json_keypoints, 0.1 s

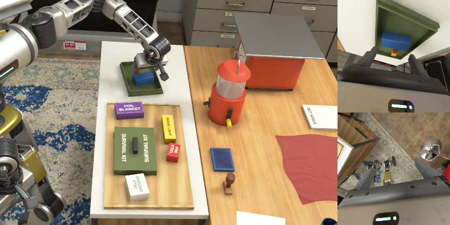R 370 -264 199, 0 0 -100, 0 -100 0, 110. L 237 570 70, -42 35 -84, -64 -77 0, 87. Base. Camera 926 -723 1162, -30 69 -66, 87 48 11
{"right": {"points": [369.6, -263.6, 319.3, 369.7, -198.6, 199.2, 369.6, -328.6, 199.3]}, "left": {"points": [287.6, 528.6, 170.6, 202.8, 529.0, 70.2, 270.8, 611.5, 70.0]}, "base": [0.0, 0.0, 0.000]}

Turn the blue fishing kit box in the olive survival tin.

{"right": {"points": [369.7, -263.6, 319.2, 369.7, -198.6, 199.2, 369.7, -328.6, 199.2]}, "left": {"points": [300.5, 521.9, 150.0, 204.6, 525.8, 60.3, 268.1, 611.7, 59.9]}, "base": [-0.1, -0.1, 0.000]}
